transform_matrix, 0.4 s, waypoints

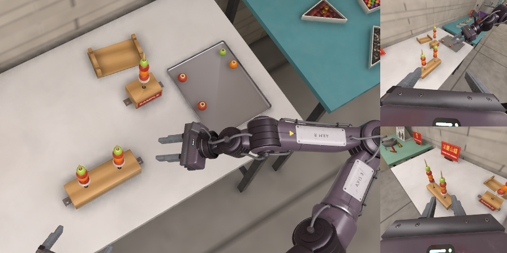R 512 -210 1076, 69 43 -58, 53 -85 0, 38. L 488 101 1174, 21 -81 -55, -95 -29 8, 110. Base. Camera 253 191 2405, 17 -35 -92, -78 -62 9
right matrix: 0.493 0.526 0.693 0.512 0.306 -0.850 0.428 -0.210 0.814 0.001 -0.580 1.076; gripper: 0.038
left matrix: 0.224 -0.953 0.206 0.488 -0.503 -0.294 -0.813 0.101 0.835 0.079 -0.545 1.174; gripper: 0.110
base: 0.000 0.000 0.000

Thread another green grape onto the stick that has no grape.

done
